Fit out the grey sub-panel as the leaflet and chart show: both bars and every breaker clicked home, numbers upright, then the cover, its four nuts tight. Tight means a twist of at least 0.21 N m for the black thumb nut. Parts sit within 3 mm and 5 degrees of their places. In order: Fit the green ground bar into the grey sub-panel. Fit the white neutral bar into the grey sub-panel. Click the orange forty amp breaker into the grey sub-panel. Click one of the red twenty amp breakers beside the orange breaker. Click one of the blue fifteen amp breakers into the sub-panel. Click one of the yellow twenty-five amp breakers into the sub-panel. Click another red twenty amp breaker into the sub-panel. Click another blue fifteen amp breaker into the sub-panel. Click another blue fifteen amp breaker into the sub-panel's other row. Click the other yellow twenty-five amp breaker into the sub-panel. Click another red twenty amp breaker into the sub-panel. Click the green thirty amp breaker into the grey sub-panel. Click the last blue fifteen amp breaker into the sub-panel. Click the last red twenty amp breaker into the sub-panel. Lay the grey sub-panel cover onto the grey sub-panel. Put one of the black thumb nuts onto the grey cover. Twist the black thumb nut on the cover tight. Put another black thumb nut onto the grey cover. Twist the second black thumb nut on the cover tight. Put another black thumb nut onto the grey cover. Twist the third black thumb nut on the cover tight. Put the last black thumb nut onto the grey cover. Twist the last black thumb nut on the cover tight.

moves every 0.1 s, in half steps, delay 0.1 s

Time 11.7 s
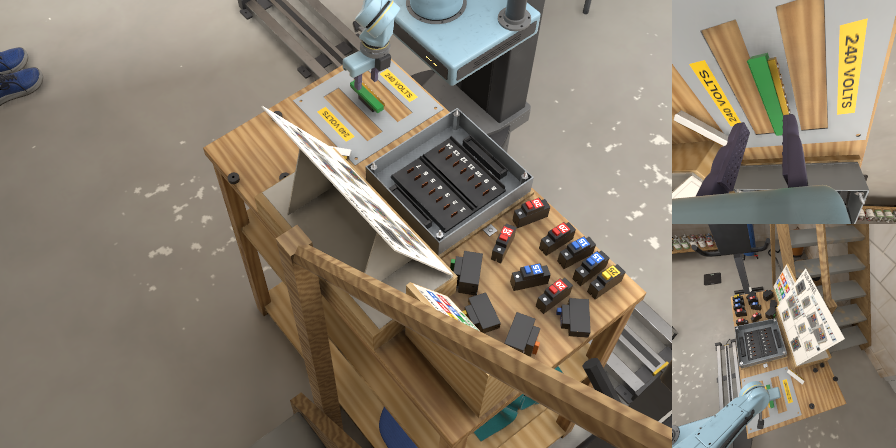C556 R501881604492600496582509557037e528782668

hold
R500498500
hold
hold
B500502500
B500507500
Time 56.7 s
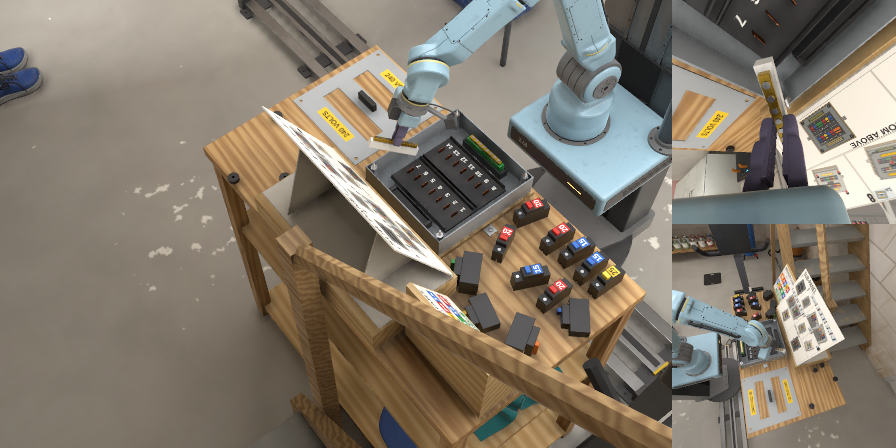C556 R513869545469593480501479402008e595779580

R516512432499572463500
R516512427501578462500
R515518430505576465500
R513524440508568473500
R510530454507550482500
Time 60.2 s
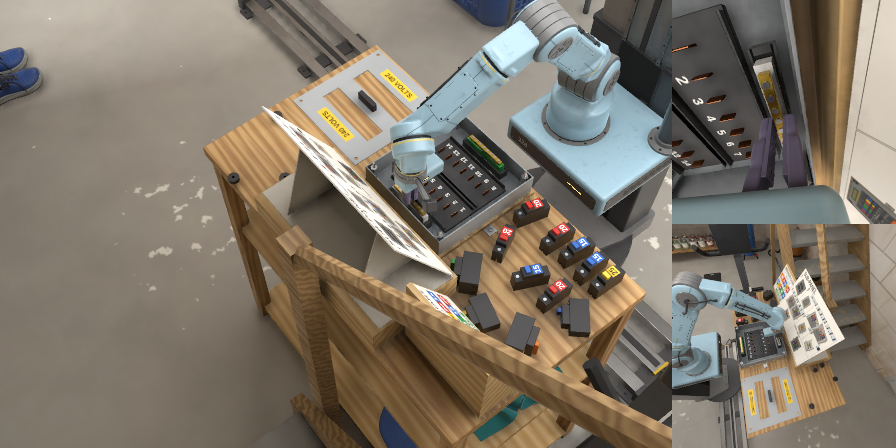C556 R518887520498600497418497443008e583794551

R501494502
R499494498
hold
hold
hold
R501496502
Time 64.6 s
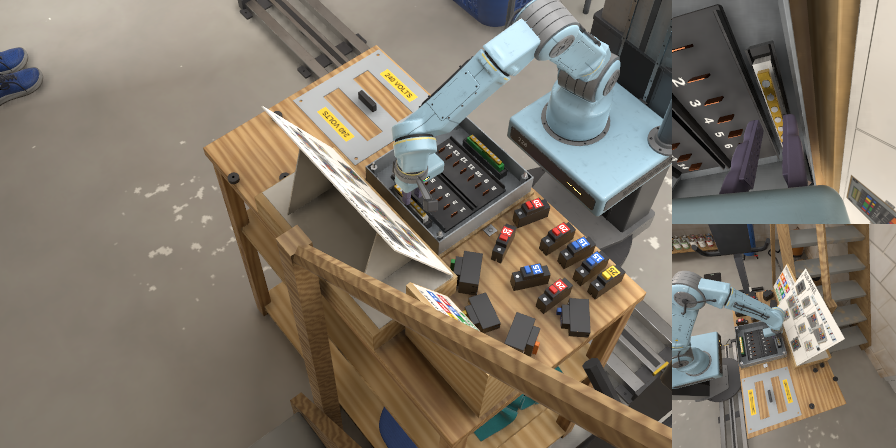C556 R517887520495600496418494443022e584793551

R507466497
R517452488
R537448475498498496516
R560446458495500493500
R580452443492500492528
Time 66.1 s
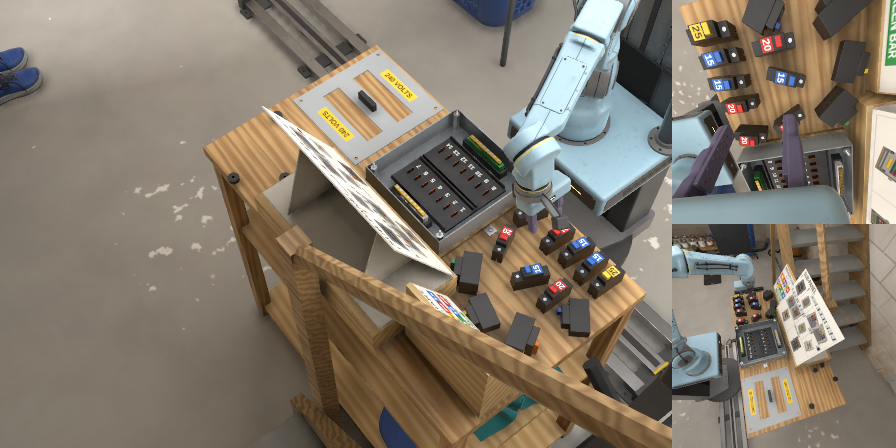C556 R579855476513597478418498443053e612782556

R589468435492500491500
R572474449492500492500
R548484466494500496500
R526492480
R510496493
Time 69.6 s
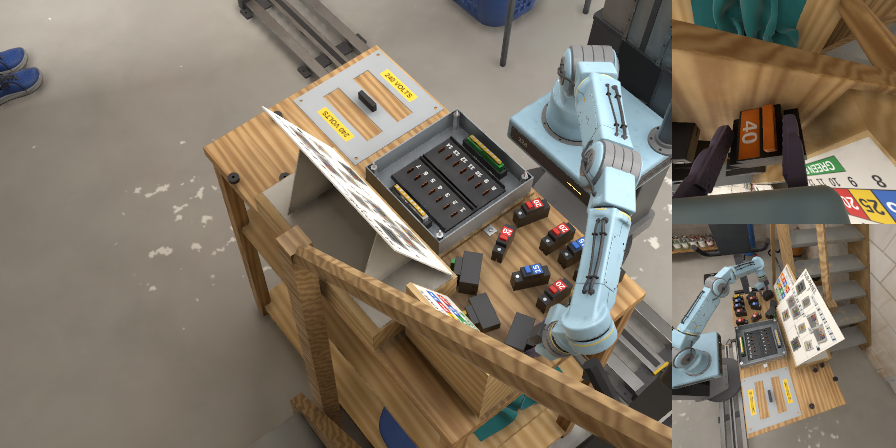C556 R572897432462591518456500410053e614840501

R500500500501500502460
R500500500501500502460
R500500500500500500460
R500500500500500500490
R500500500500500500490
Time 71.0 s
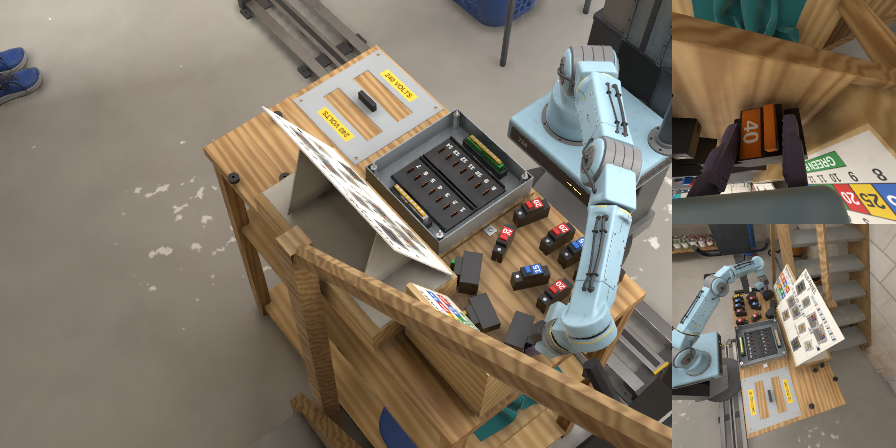C556 R571895433463591517456499410043e614837502

R484442557479506481500
R484446564474508476500e469384583
R480444574471510473500e459388596
R474440586468510471500
R473436593466510467500
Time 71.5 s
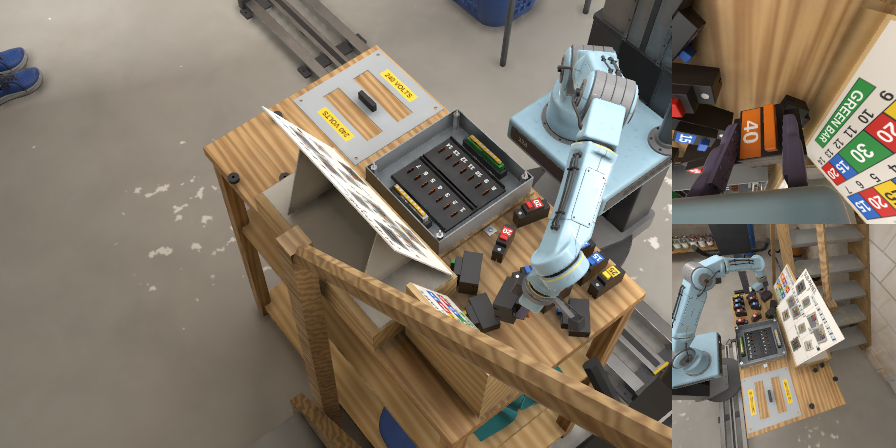C556 R567881448481598498449488415043e608807522

R474436594464512463500
R471444593466512462500
R466460591468510462500
R460476587468510462500e464474583
R454494585467510460500e468488556
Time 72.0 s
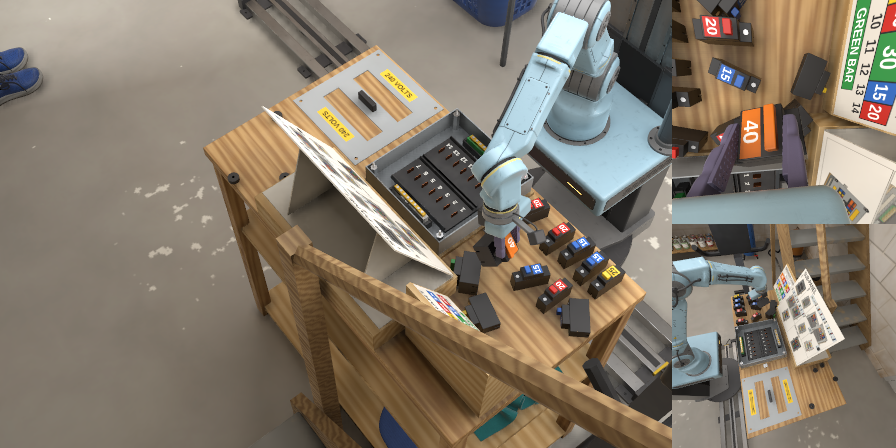C556 R559866474511593466434481427043e596786554

R450508585466508458500e458500538
R444516588465508454500e435514535
R441520589466508452500
R443524584469506454500
R449532577471504458500
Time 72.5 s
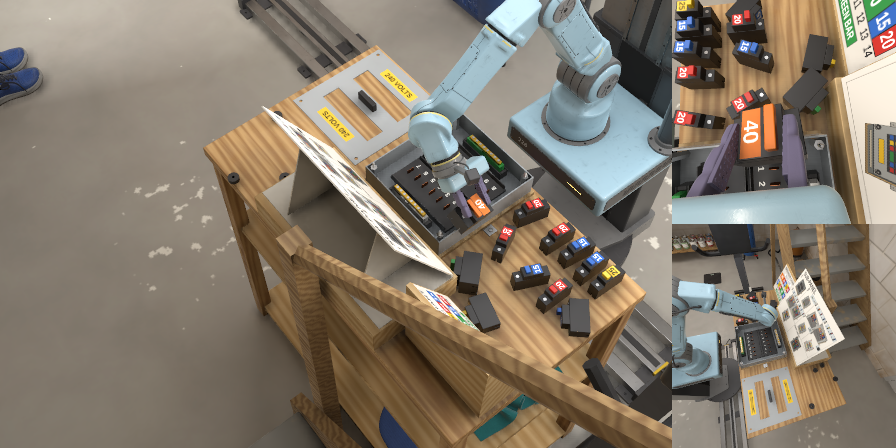C556 R546867498540566437421490439043e582787567

R462536558477502468500
R476538539487502480500
R488530518493500490500
R494522507498500496500
hold
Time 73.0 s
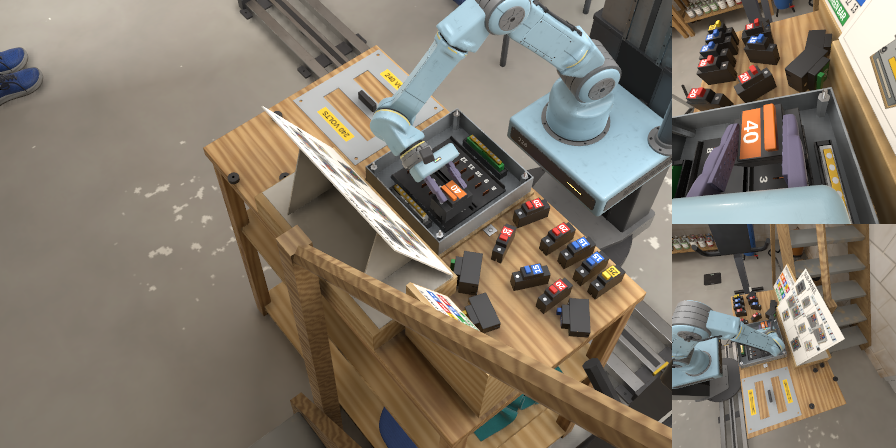C556 R537876512552542426418499442043e564797573

R500502500
R500500500
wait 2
R501500502
hold
R502506504499500498500
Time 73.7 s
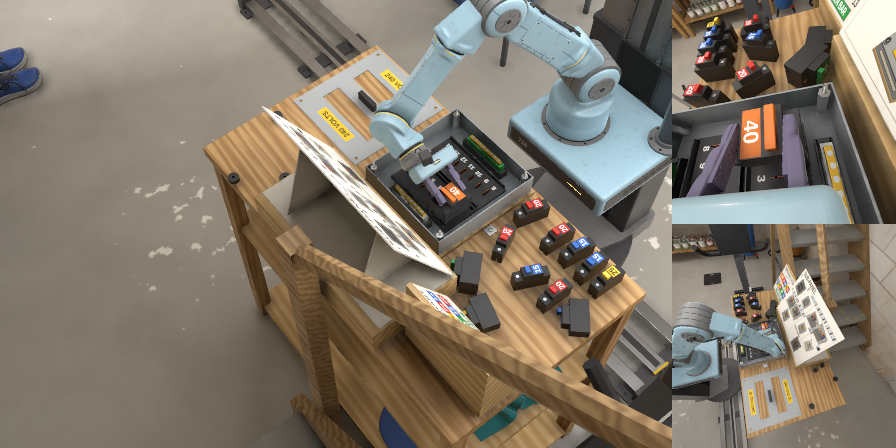C556 R537878512552542426418500443043e563798573

R503512503
R503518501
R502522499
R502522499
R503518497
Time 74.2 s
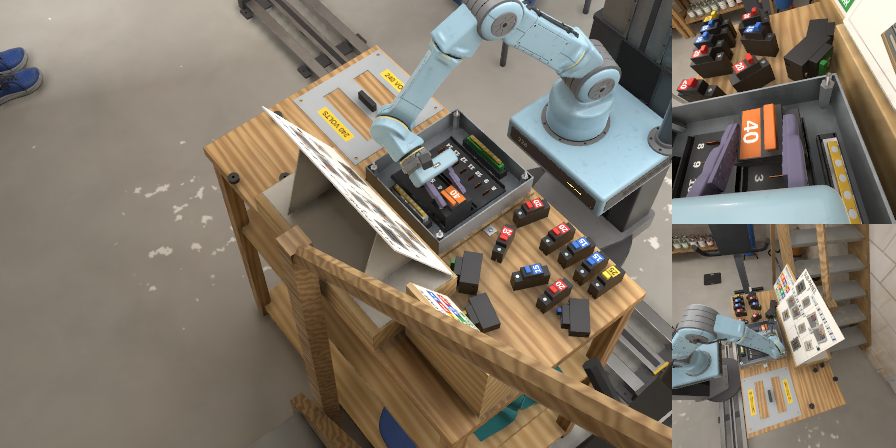C556 R537882512552542426418500443043e561800573

R505514496
hold
R504510498
R504506498
R502500499
R502498499
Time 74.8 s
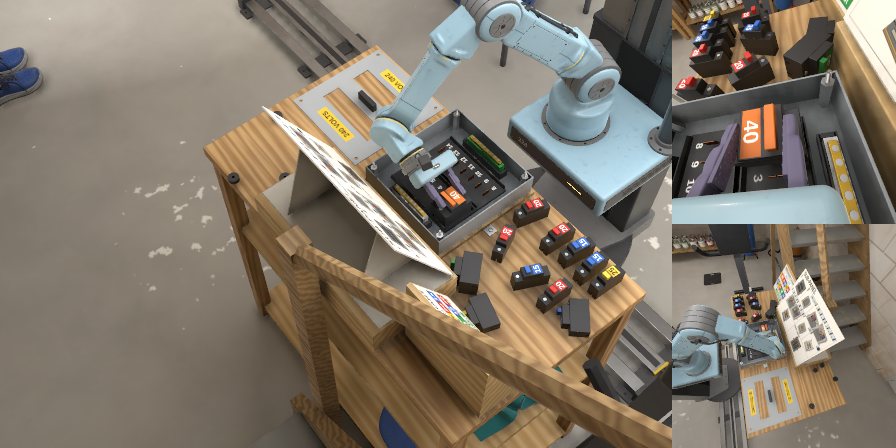C556 R537883512552541426418501443043e561800572

R503496501
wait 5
R501494502
hold
hold
R502494499498500501511
hold
R501498502501500502500
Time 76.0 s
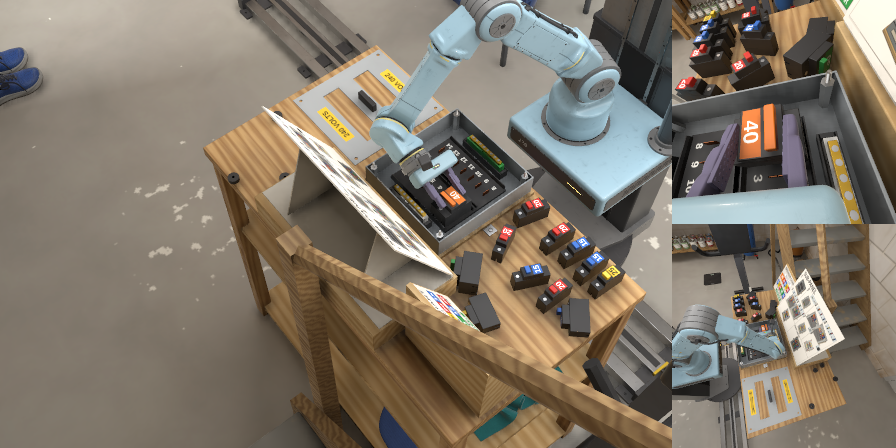C556 R537882512552541425418501443046e561800572

hold
R501496502
R500490500
R505474496504500505500
R512456488510498513500
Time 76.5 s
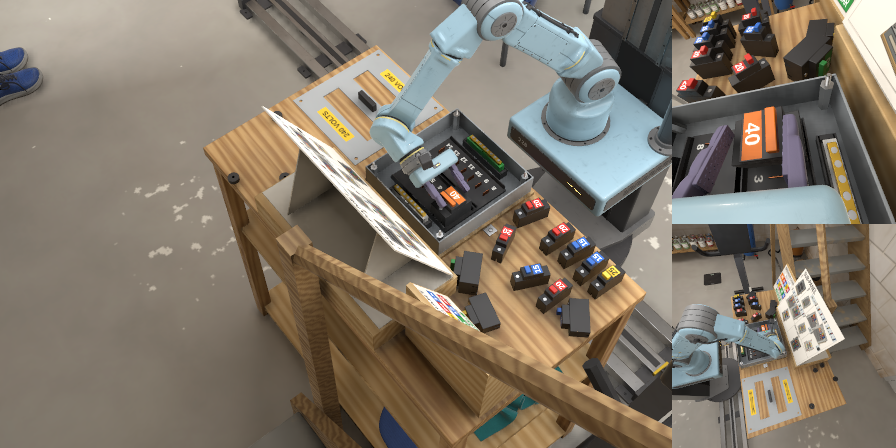C556 R537881512552542426418500443054e561799573

R528442475518494527500
R543434464530490539500
R556440458538486547500
R561456454542482551500
R560488452547480552500
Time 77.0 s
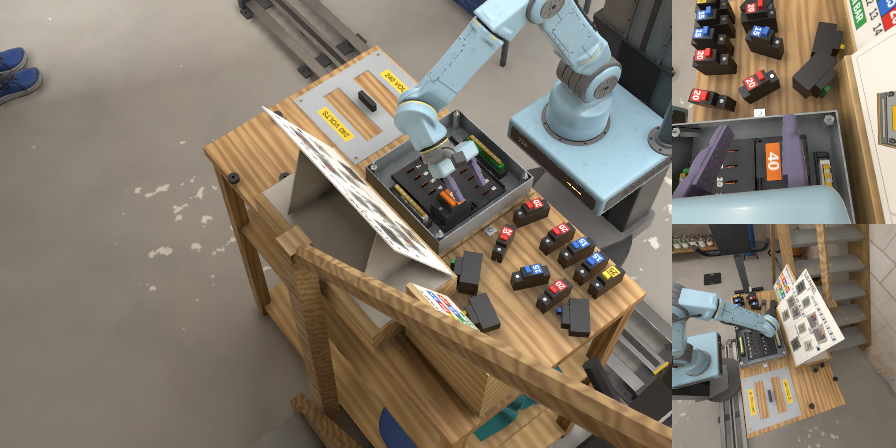C556 R546867505541570442424491435054e584786569

R558524453548480549500
R555552456545478544500
R552566460545478539500
R542562466539482533500
R531546476527488523500
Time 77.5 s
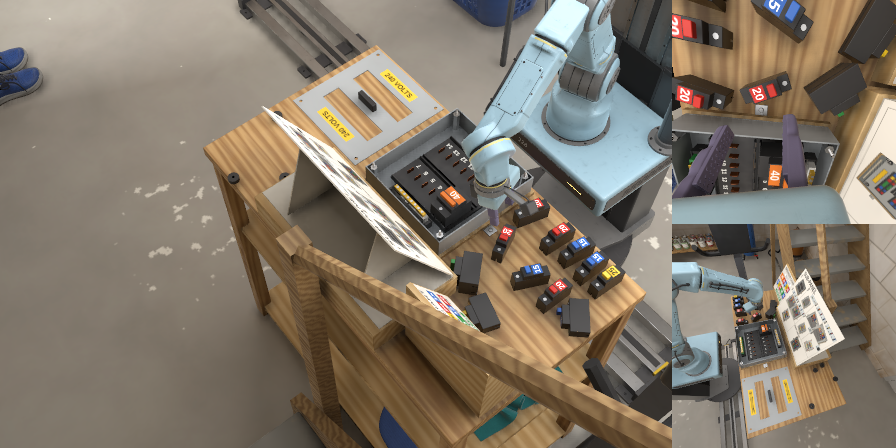C556 R562874493511598485444494417054e601784556

R519526488516494512500
R507512497509498505500
R502504499
hold
hold
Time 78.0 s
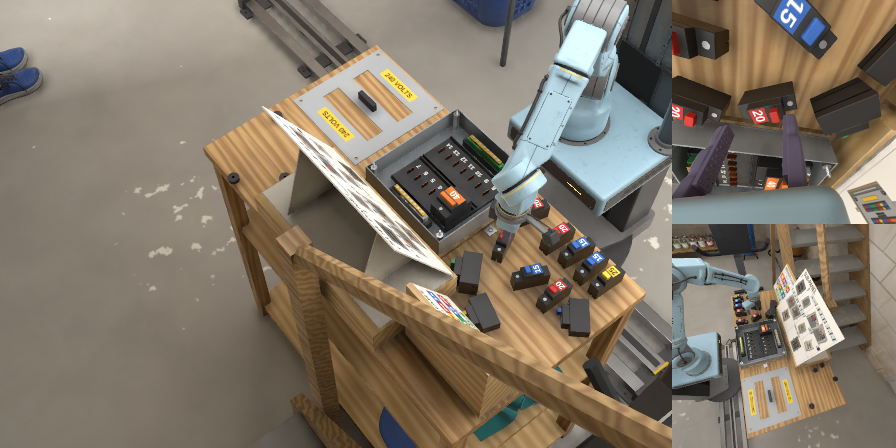C556 R566880489500600500450500414054e605787548

R496508502
R493518503500498500500
R491530504
R493538503
R495536504
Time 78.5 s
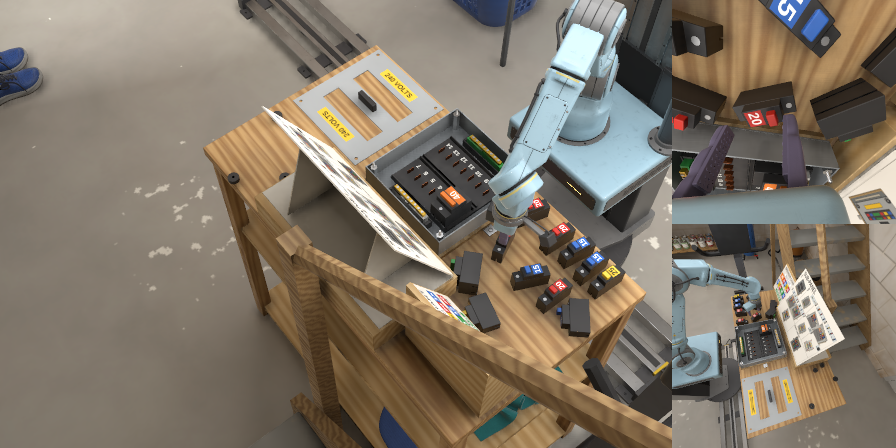C556 R565884490500600500450500413054e604788547

R498526505
R500516504
R502508504
hold
hold
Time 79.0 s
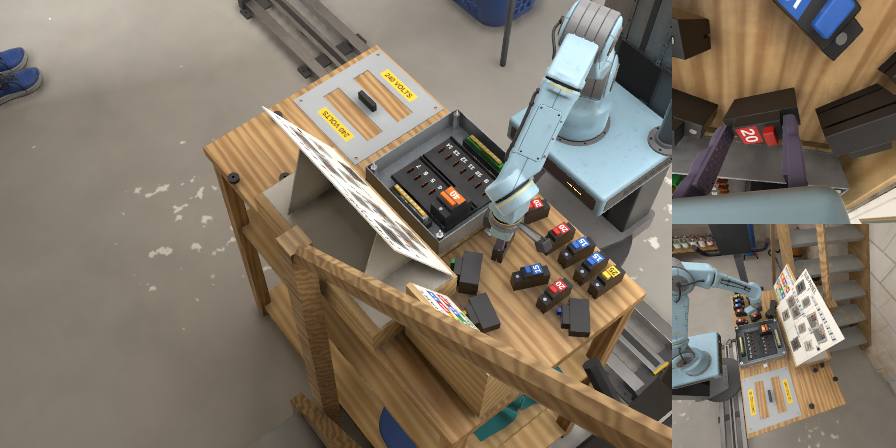C556 R565891491500600500451500413054e602790544

R500500500500500500460
R500500500500500500460
R500498500500500500460
R500498500500500500460
R500500500500500500490
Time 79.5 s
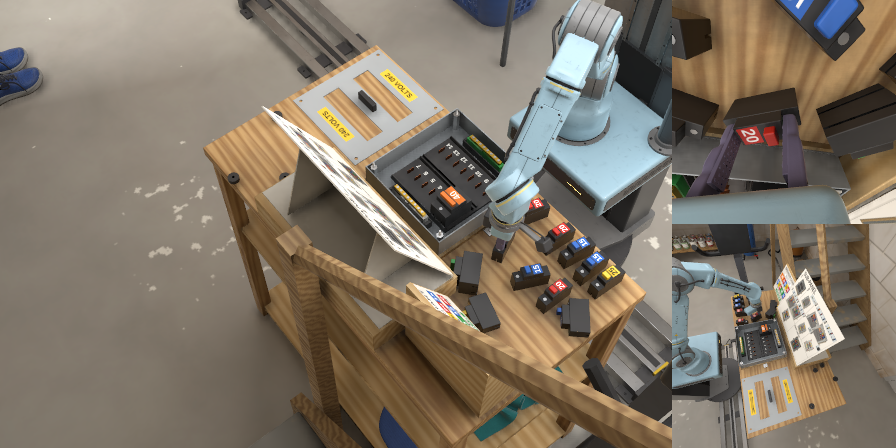C556 R565891491500600500451500413044e602790545

R500500500500500500490
R500500500500500500490
hold
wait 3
R499486503
R495470504500502500500
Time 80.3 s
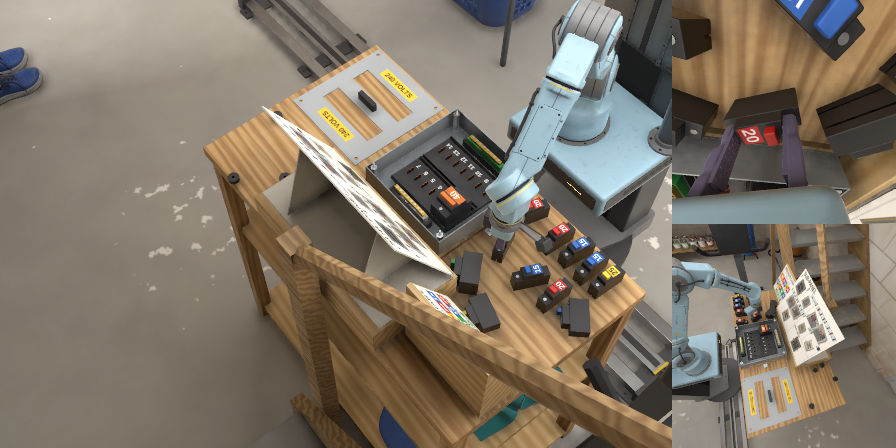C556 R565890491500600500451500413043e602790545

R484448513500506500500
R472432525500510500500
R460414539500514500500
R448406547500518500500
R439412555500522500500
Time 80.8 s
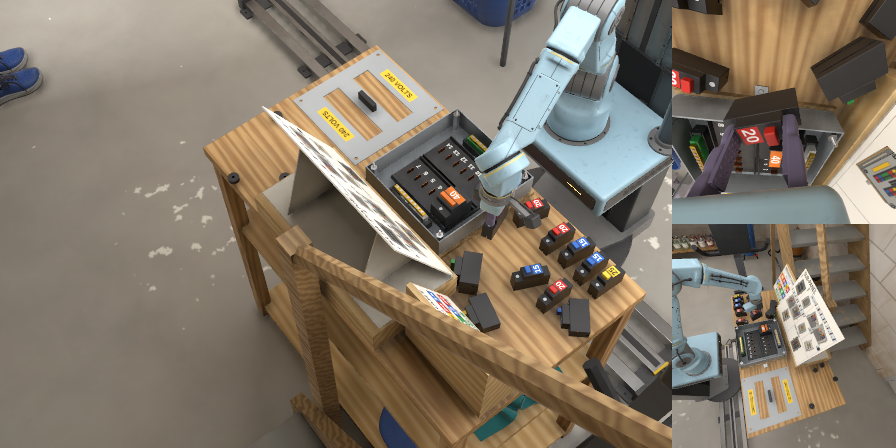C556 R557872498500600500443500418043e604785553

R434426559502524499500
R428450566502526499500
R422474571500530500500
R427506567500528500500
R437534556500522500500
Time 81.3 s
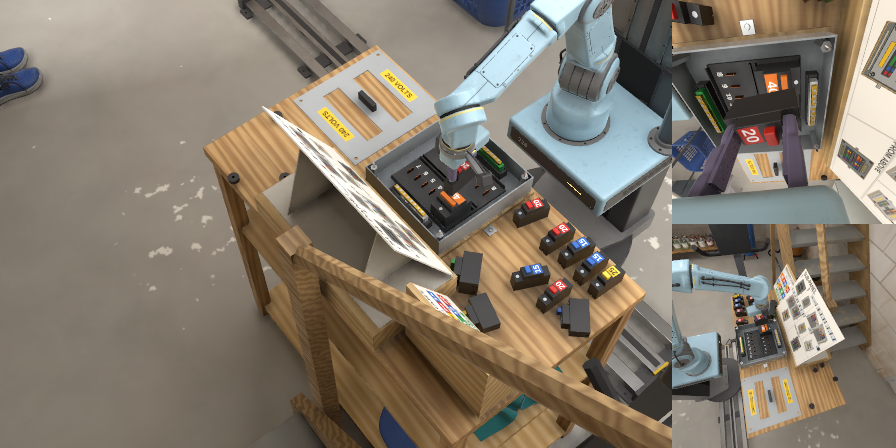C556 R538858515500600500424500435043e601782562

R458556538500516500500
R476566521500510500500
R490568507
R496560502
R500542500
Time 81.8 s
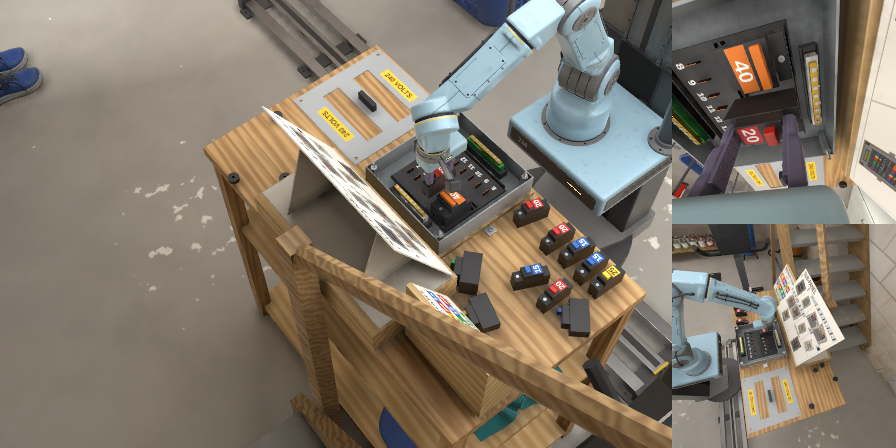C556 R530874523500600500418500443043e593785559

R502524499
R502510499
hold
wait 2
R500500500
R502502499
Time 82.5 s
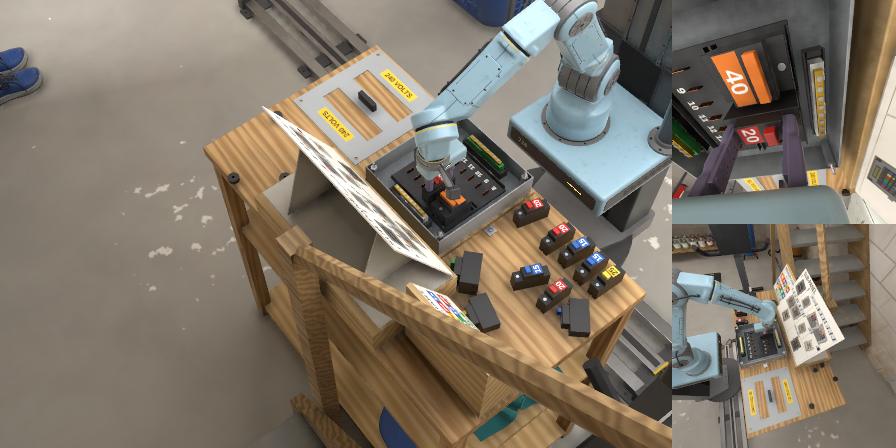C556 R530879523500600500418500443043e592787557

R503508497498500501500
R505512496497500499500
R503518497
R501522497
R500522500
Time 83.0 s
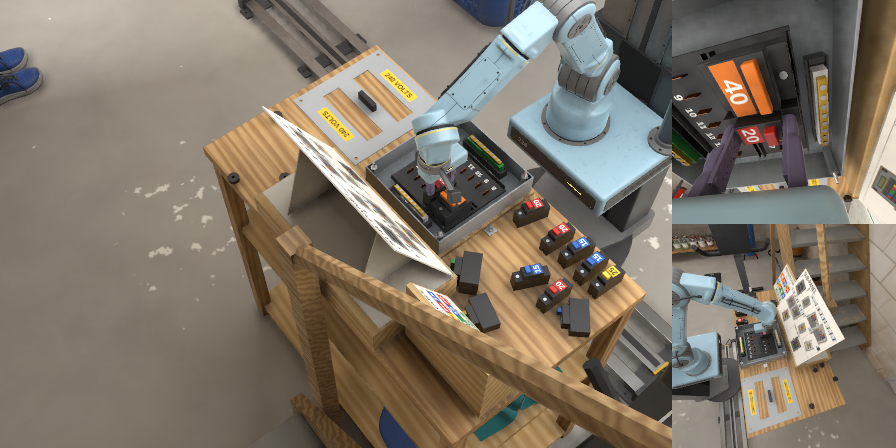C556 R531883522501600499418500443043e591787557

R500520500
R500516500
R500518500
hold
R500514500
R500508500
R500502500
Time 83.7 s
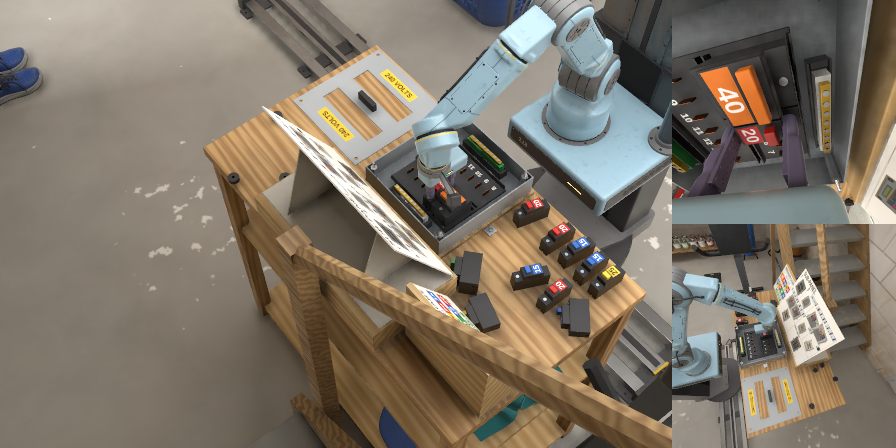C556 R531885522501600499418500443043e590788555

R500498500
R500496500
R500494500
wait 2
R500494500498500501511
hold
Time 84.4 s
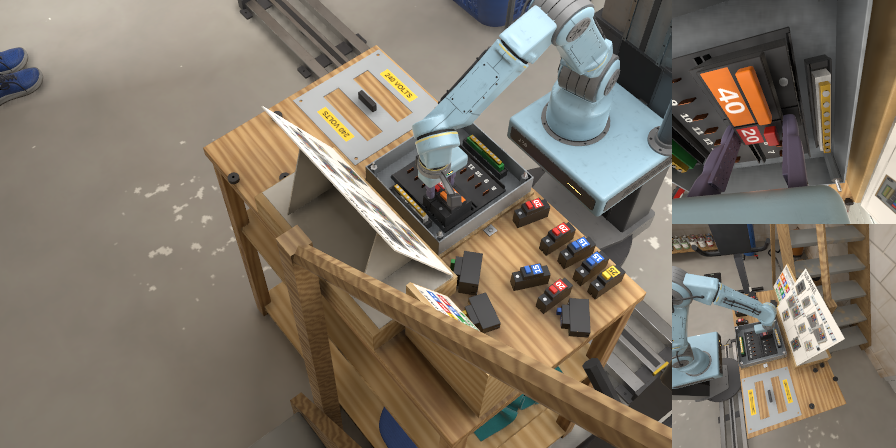C556 R531885522500600499418500443043e590788556

R501496502
hold
R500498500
R498494501
R504484494
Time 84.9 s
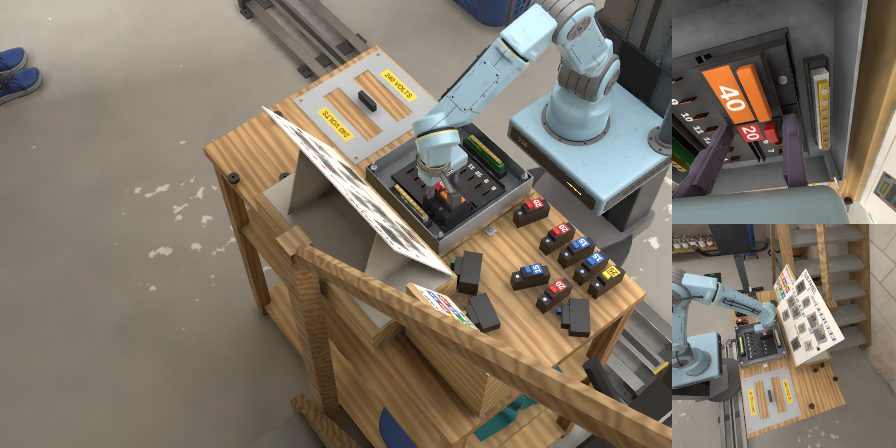C556 R531884522500600498418499443054e591788556

R512474482500504500500
R528466464500508500500
R544464446501514497500
R558468429502518499500
R568476416500520500500
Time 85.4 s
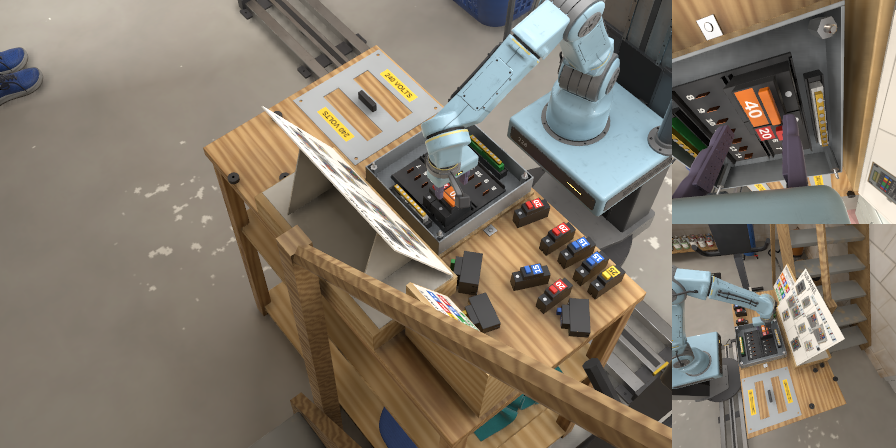C556 R536876514501600499414500448054e596786555

R576486410500520500500
R576498410500520500500
R576512410500522500500
R575522413500522500500
R570528415500520500500
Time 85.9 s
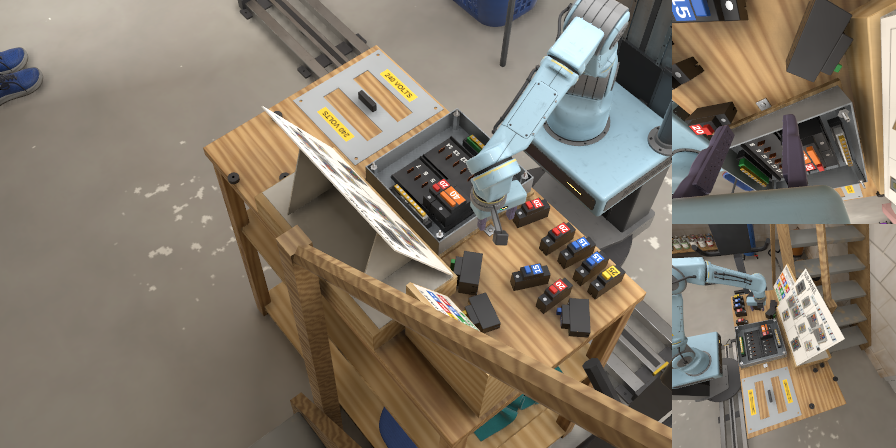C556 R556874490500600500406500466054e606788546

R563528424499518498500
R551522441499514498500
R533514461500508500500
R517508479500504500500
R508504492
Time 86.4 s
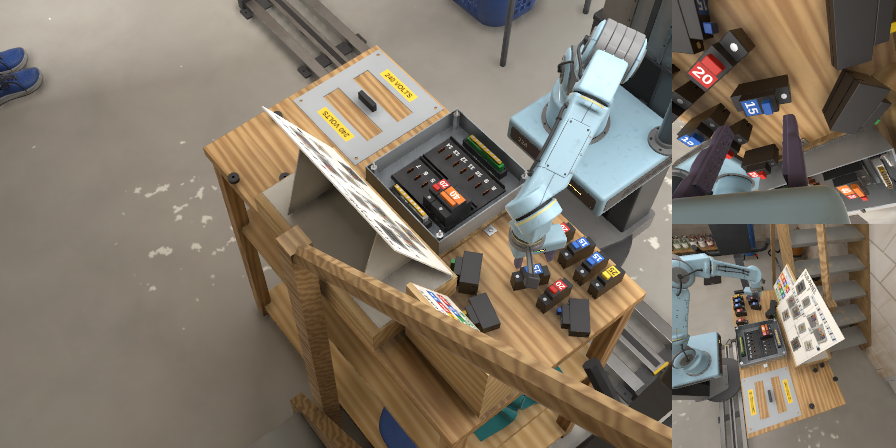C556 R571880472500600500402500481054e612794534

hold
hold
R499508503
R498518505
R496530506
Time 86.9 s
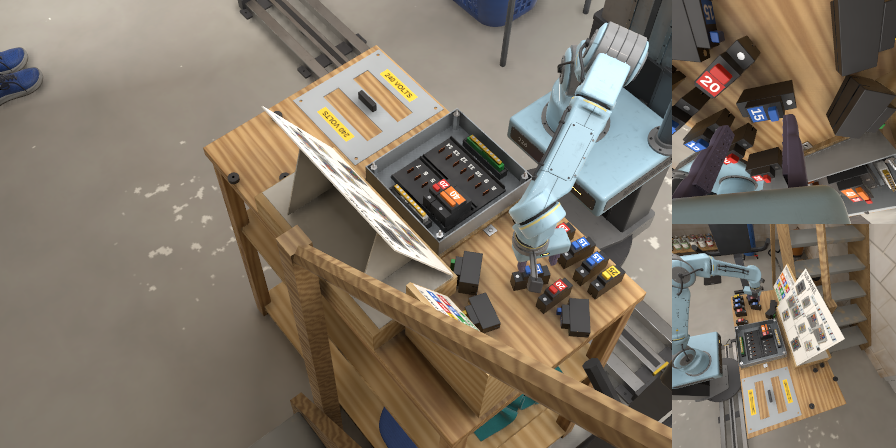C556 R572881471500600500402500481054e613795533

R499536507
R501534506500502500500
R503528503
R504516500
R504506500
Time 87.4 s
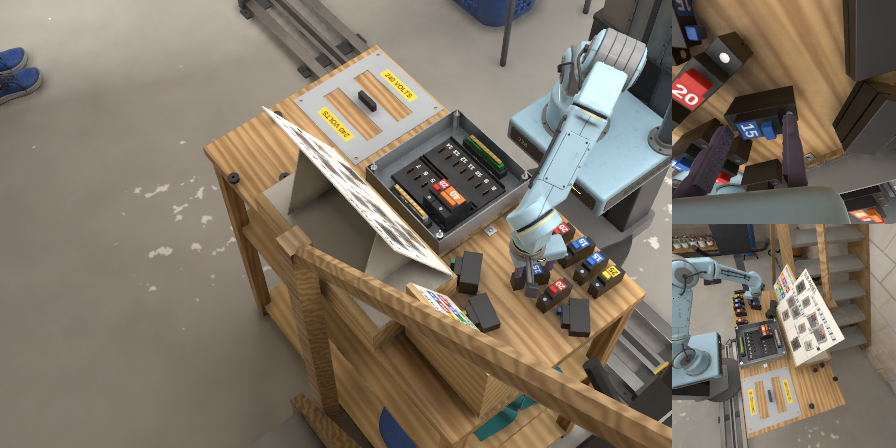C556 R572890472500600500402500482054e612797531

R503502501
hold
hold
R500500500500500500460
R500500500500500500460
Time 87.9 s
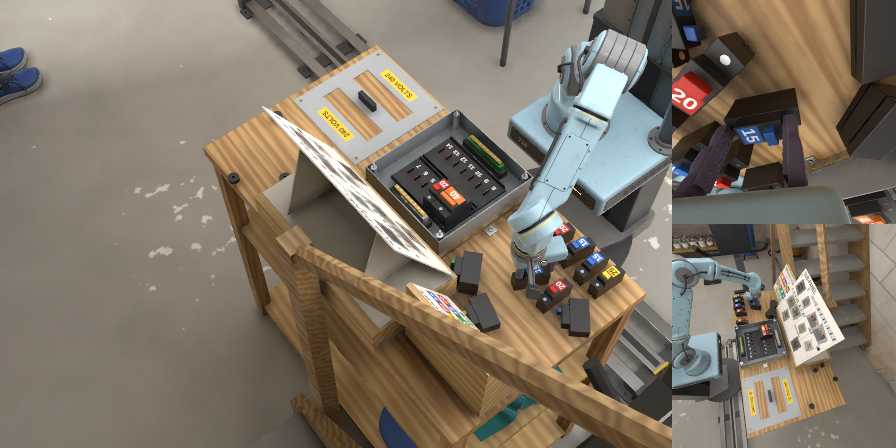C556 R573891473500600500402500482054e612797531

R500500500500500500460
R500500500500500500460
R500500500500500500490
R500500500500500500490
R500500500500500500490
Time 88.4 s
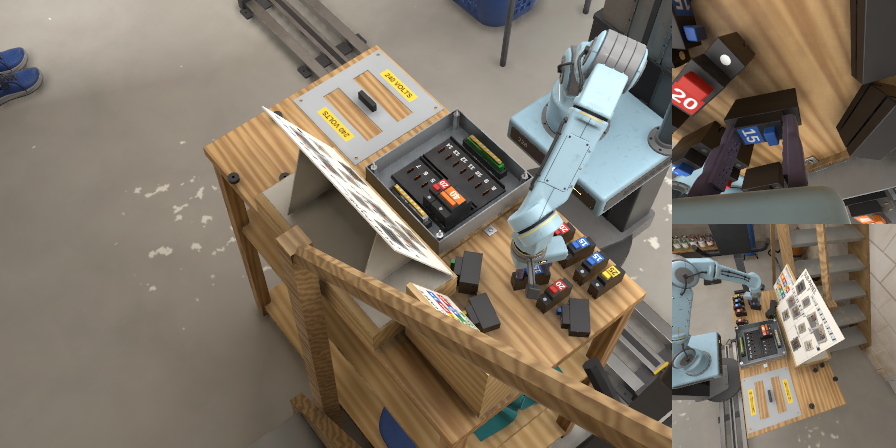C556 R573891473500600500402500482043e612797531

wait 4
R497488503
R492476508500498500500
R480460524500494500500
R465450544500490500500
R446446565500486500500
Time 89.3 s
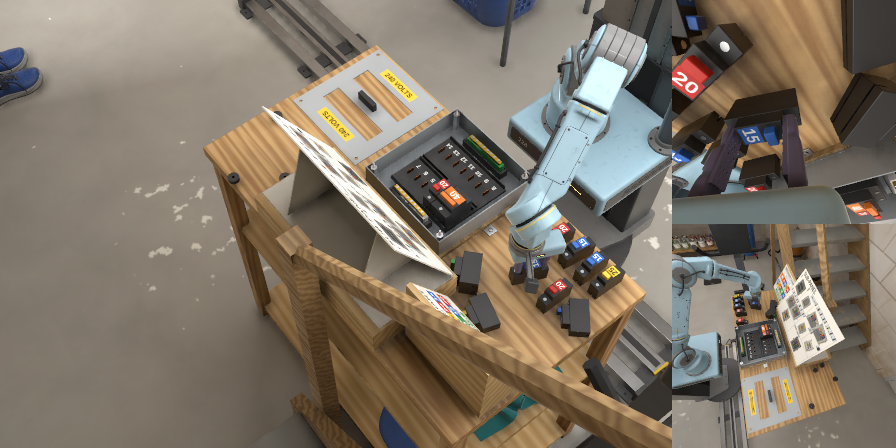C556 R571886475500600500402500480043e612795534

R432448580500484500500
R425452587500482500500
R424454590500480500500
R423456593500480500500
R423458593503480501500
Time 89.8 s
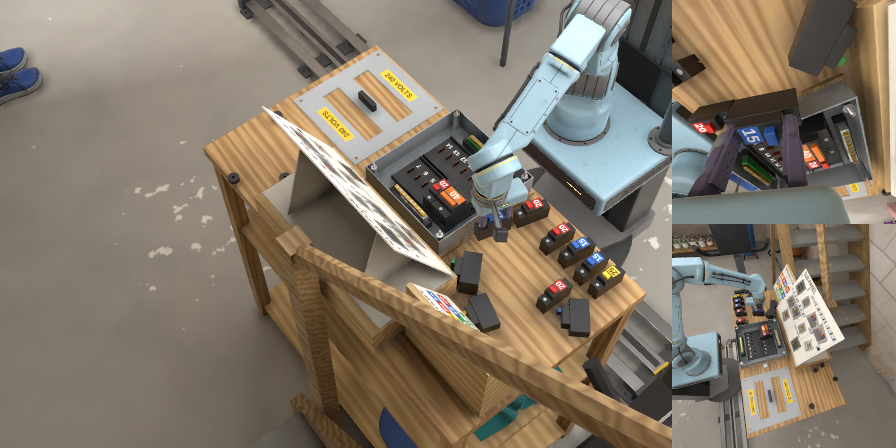C556 R553872497500600499407500464043e605786550

R421462593503480501500
R424468590500480500500
R431480582500482500500
R443498569500486500500
R462530543501492502500
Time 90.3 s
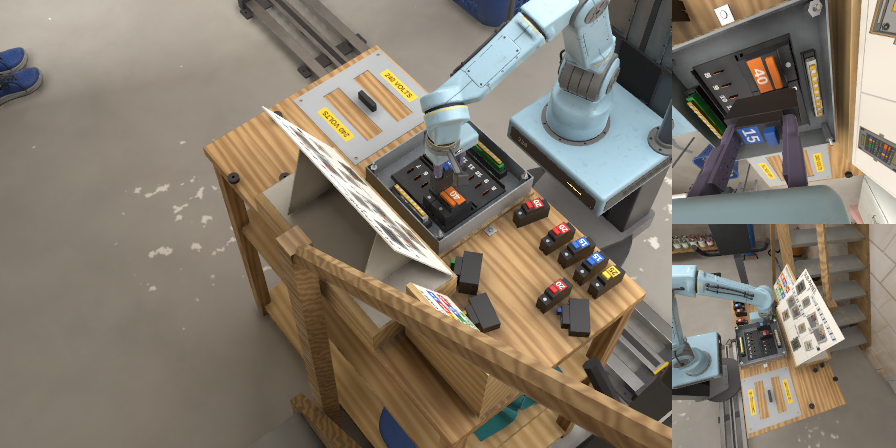C556 R532863522500600499415500447043e598783562

R478554525503496501500
R491562508502498499500
R499560503
R502544499
R502524499
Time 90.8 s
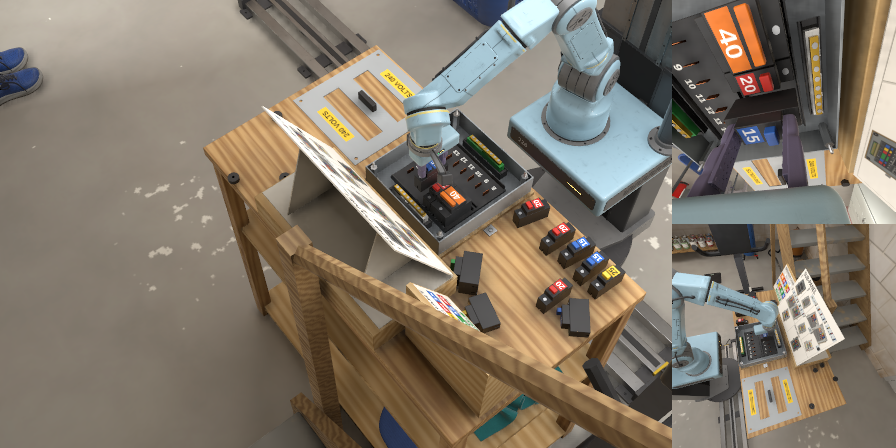C556 R526876528500600500418500443043e591786560

R500510500
hold
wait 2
R502500499
R501502497498500501500
R502508495497500499500
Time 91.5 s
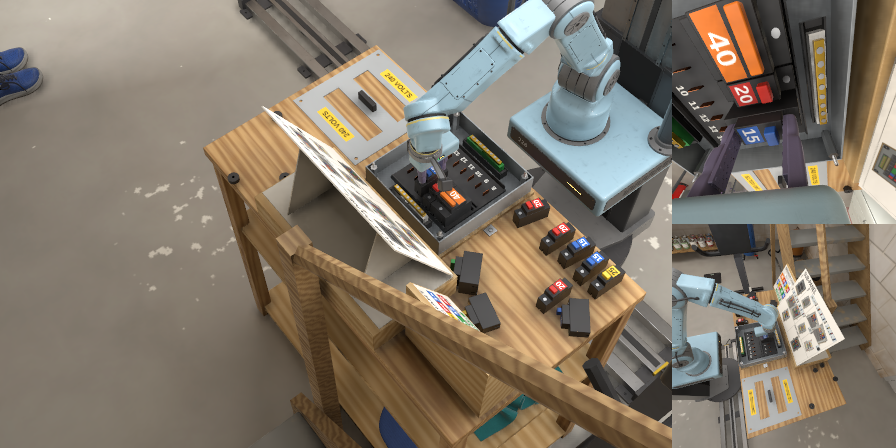C556 R527879528500600500418500443043e591787559

R502512495
R501518497499498498500
R501520497
R499522498
R500522500
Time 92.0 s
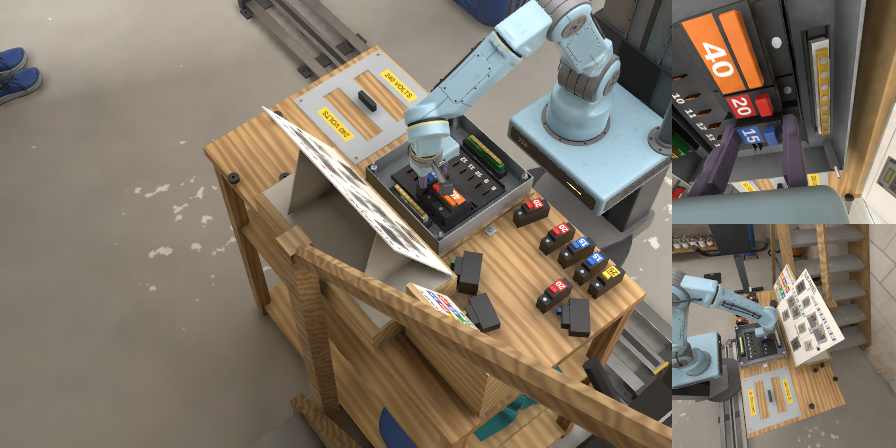C556 R527883527501600499418500443043e589788558

R500516500
R500518500498500501500
R500516500
R500514500
R501508502
R501502502
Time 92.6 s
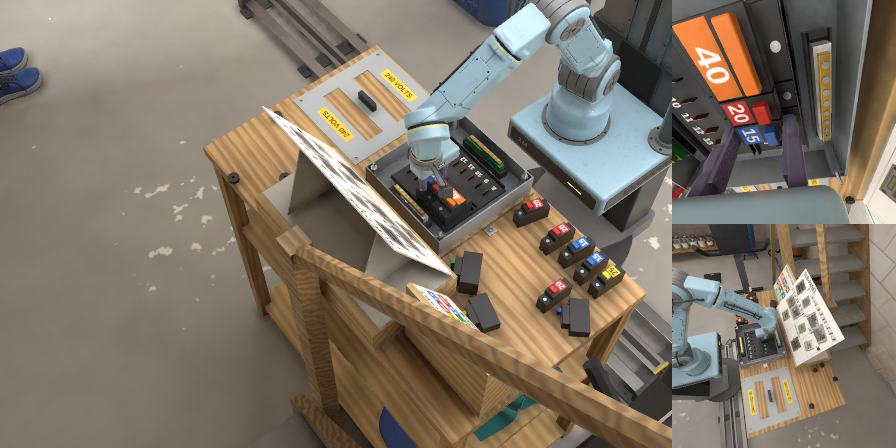C556 R527885527501600499418500443043e588788557

R499498503
R499496503
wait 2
R501496502498500501511
hold
R501496502
hold
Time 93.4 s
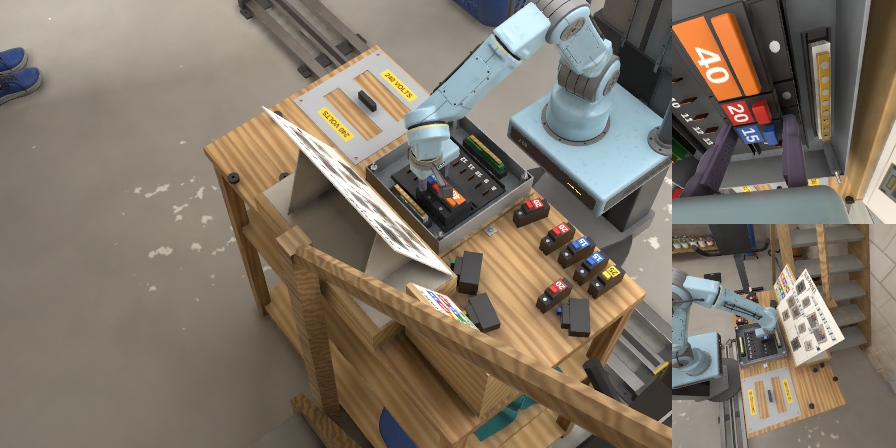C556 R527884527501600498418500443054e589788557

R501494502
R498488501
R505476496
R516466486
R537462471
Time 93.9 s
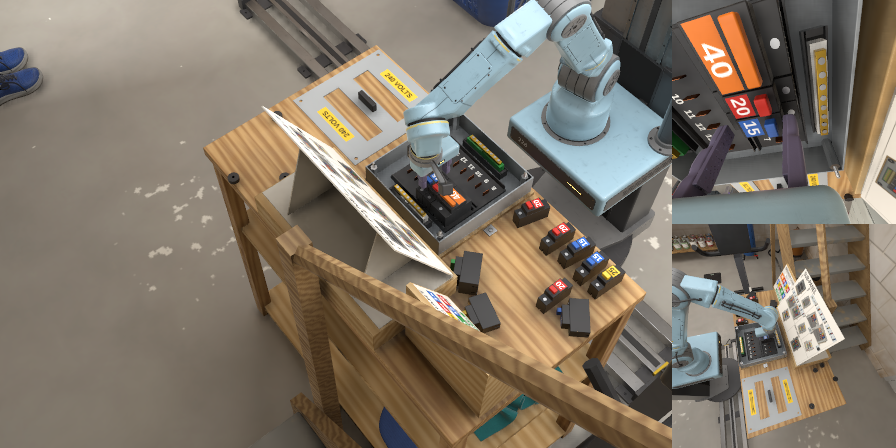C556 R527882527501600498418500443054e590787558

R562466453
R588478436502502499500
R601490427
R608498422500502500500
R608498422
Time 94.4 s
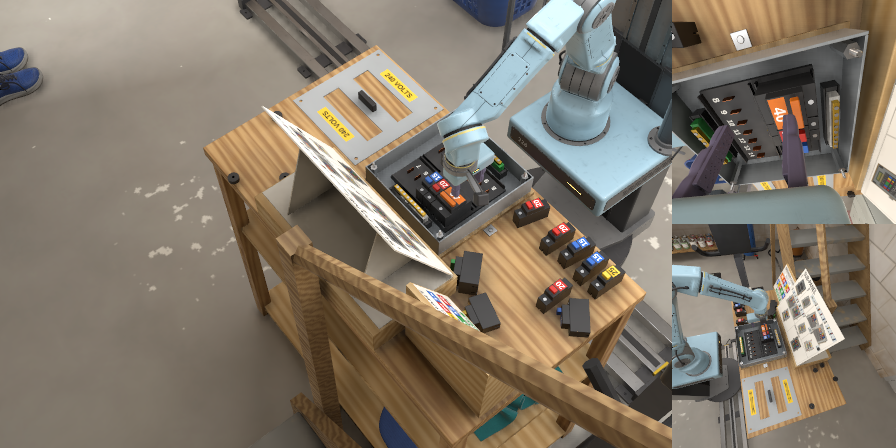C556 R546874512501600499417500444054e602783558

R610500422
R610504422
R610508422502502499500
R610512422
R609516420
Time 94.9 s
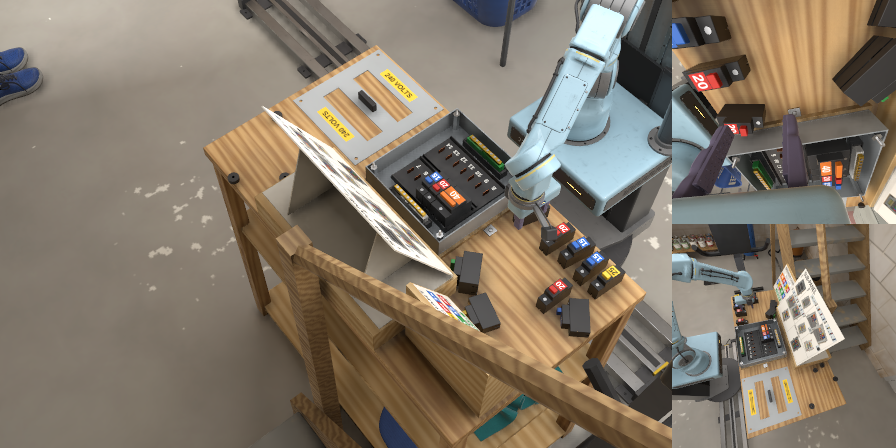C556 R576875491500600499417500445054e614783552

R610518422
R604516424500502500500
R595514432
R576512445
R551510462
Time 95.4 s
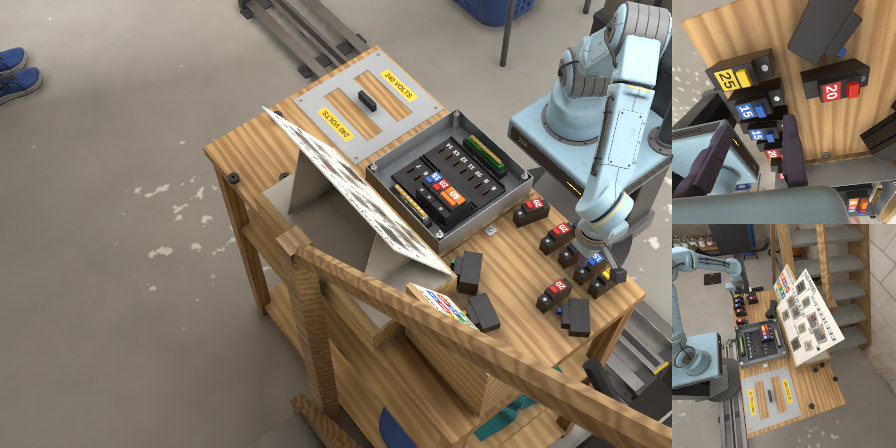C556 R605879470500600500416500446054e625790540

R528506479
R510502493
hold
hold
R499508503
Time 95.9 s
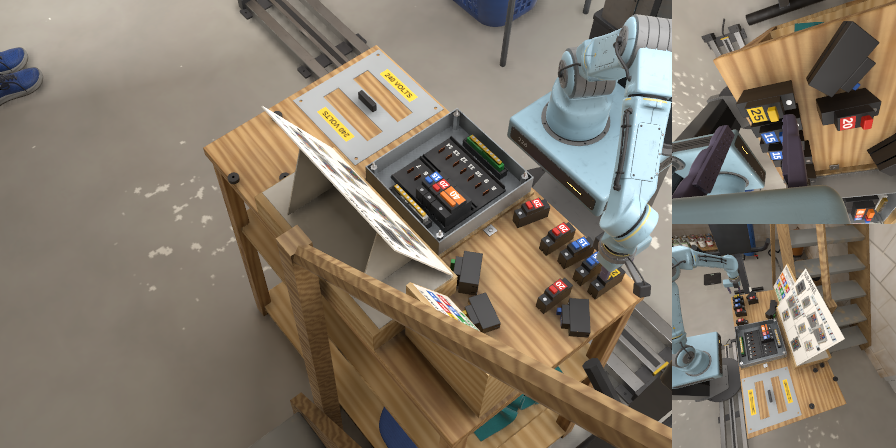C556 R612881464500600500416500446054e628792536

R497518503
R496530506
R494536507
R499534507
R502528505
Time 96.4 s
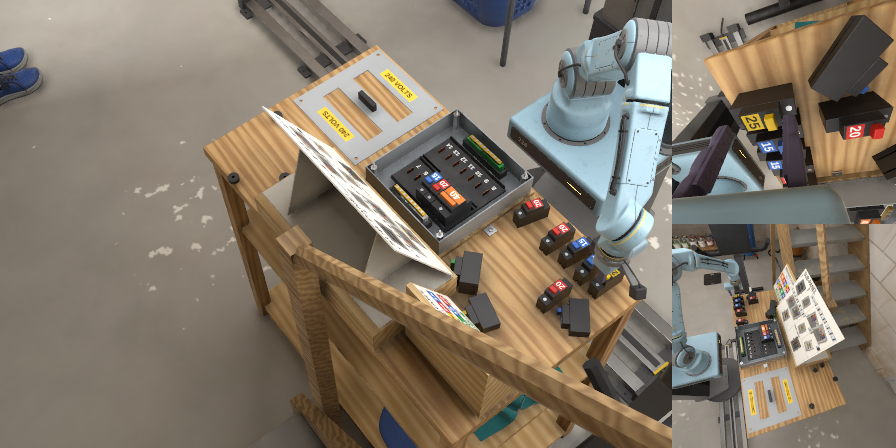C556 R612887466500600500416500446054e628793534

R503516503
R503506503
R503502501
hold
R500500500500500500460
